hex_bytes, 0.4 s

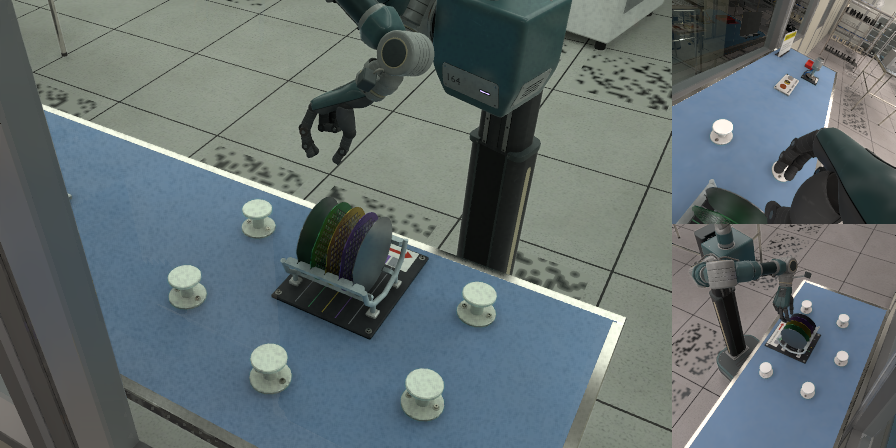R -18 712 1052, -14 97 -21, -89 -3 45, 31, tips 15 24 124, 24 70 125, 7 70 125, -10 40 64, -22 40 57. Base. Camera 981, 0 64 77, 100 0 0

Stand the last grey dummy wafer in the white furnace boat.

81D7FE777800800800AF080080080080080080080080080080080081E8067F281B800800800
